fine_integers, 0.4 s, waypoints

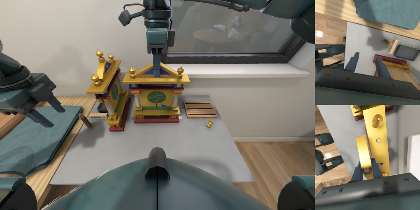R 436 2 323, 0 1 -100, 100 0 0, 23. L 317 328 230, 0 0 -100, 100 1 0, 48. Base. Head 0 46. Camera 110 0 493, 70 0 -72, 0 -100 0
43631,193,32283,-22216,-22132,-140,2339,31725,32777,23034,-22061,-22353,59,4837,0,0,0,-8,7978

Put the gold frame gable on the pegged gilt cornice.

44014,451,32671,-22250,-22128,-197,1382,31748,32780,23065,-22062,-22356,61,4837,-6,3,0,-11,7978
